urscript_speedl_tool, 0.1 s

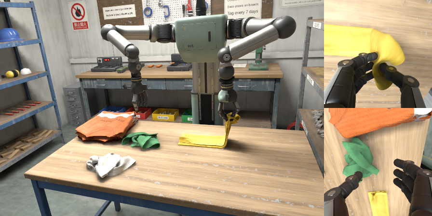R -167 463 1378, 0 100 0, 33 0 94, 65, tips 0 -42 145, 23 40 146, 0 40 146, -23 40 146. L 304 490 1187, 6 100 -3, 95 -7 -29, 8, tips 0 12 143, 23 -10 145, 0 -15 146, -23 -11 145. Base. Camera 1449, -3 33 94, 100 8 0

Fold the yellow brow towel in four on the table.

speedl(in_tool([0.003, 0.002, -0.001, 0.00, 0.00, 0.00]), a=5) # right
rq_move(124) # right
set_thumb([0.000, 0.000, 0.000]) # right
set_index([0.000, 0.000, 0.000]) # right
set_middle([0.000, 0.000, 0.000]) # right
set_ring([0.000, 0.000, 0.000]) # right
speedl(in_tool([-0.001, -0.137, -0.016, -0.18, -0.03, 0.07]), a=5) # left
rq_move(255) # left
set_thumb([0.000, 0.000, 0.000]) # left
set_index([0.000, 0.000, 0.000]) # left
set_middle([0.000, 0.000, 0.000]) # left
set_ring([0.000, 0.000, 0.000]) # left
set_base([0.000, 0.000, 0.00])
